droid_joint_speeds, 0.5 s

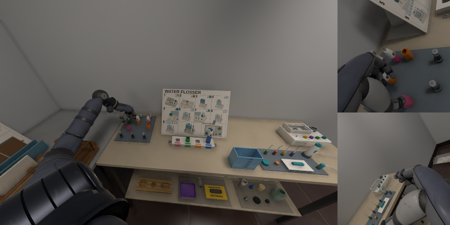R joints -36 32 77 129 99 -57 54, 338 -470 290, 71 67 -21, 69 -72 3, 96, tips 15 -12 123, 21 106 124, 4 106 125, -13 107 122, -28 104 102. L joints -6 59 35 89 79 -85 -37, 428 578 99, 0 0 -100, -93 36 0, 24, tips 15 -20 124, 16 -74 125, 6 -44 74, -10 -40 66, -22 -39 60. Torso joints 639. Base. Head 36 36. Camera 121 51 566, 66 47 -59, 58 -81 0

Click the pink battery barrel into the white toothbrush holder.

[0.00, 0.00, 0.00, 0.00, 0.00, 0.00, 0.00, 0.00, 0.000, 0.000, 0.000, 0.000, 0.000, 0.000, 0.000, 0.000, 0.000, 0.000, 0.000, 0.000, 0.000, 0.000, 0.000, -0.04, -0.04, 0.05, -0.14, -0.03, 0.04, -0.13, 0.75, 0.000, 0.000, 0.000, 0.000, 0.000, 0.000, 0.000, 0.000, 0.000, 0.000, 0.000, 0.000, 0.000, 0.000, 0.000, 0.000, 0.000, 0.000, 0.000, 0.00, 0.00]
